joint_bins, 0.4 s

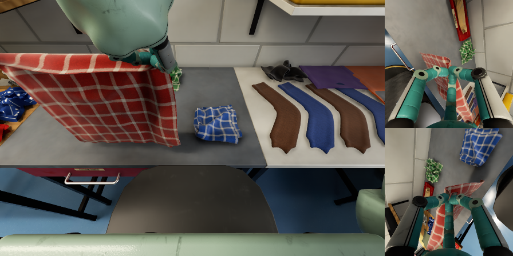R joints 137 1 -72 112 -125 132 78, 328 63 1102, 65 0 -76, -74 22 -63, 0, tips 0 -9 144, 3 6 143, -7 5 144. L joints 151 74 -87 130 -118 132 21, 329 351 1101, 64 0 -76, 75 20 63, 1, tips 0 8 142, 4 -7 141, -9 3 141. Torso joints 178. Base. Head 0 52. Camera 98 3 1207, 62 0 -78, 0 -100 0

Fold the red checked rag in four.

110 130 117 133 120 118 133 42 128 128 128 128 128 128 128 128 128 105 132 123 134 124 106 140 31 128 128 128 128 128 128 128 128 128 128 128 128 128 128 128
